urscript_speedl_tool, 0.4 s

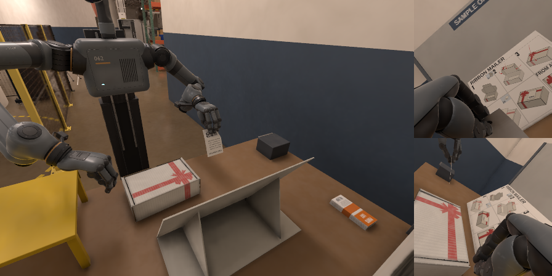R -282 402 425, 26 96 1, 96 -26 4, 0, tips 16 39 123, 24 49 124, 6 50 124, -13 51 121. L 23 362 694, 29 82 -50, -44 57 69, 0, tips 17 -40 123, 24 -51 125, 6 -53 125, -13 -49 120. Base. Camera 563, 1 50 87, 100 -2 0

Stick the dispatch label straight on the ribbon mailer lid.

speedl(in_tool([0.000, 0.000, 0.000, 0.00, 0.00, 0.00]), a=5) # right
rq_move(255) # right
set_thumb([0.000, 0.000, 0.000]) # right
set_index([0.000, 0.000, 0.000]) # right
set_middle([0.000, 0.000, 0.000]) # right
set_ring([0.000, 0.000, 0.000]) # right
speedl(in_tool([0.245, -0.017, 0.012, -0.06, -0.02, -0.01]), a=5) # left
rq_move(255) # left
set_thumb([0.000, 0.000, 0.000]) # left
set_index([0.000, 0.000, 0.000]) # left
set_middle([0.000, 0.003, -0.002]) # left
set_ring([0.000, 0.000, 0.000]) # left
set_base([0.000, 0.000, 0.000])
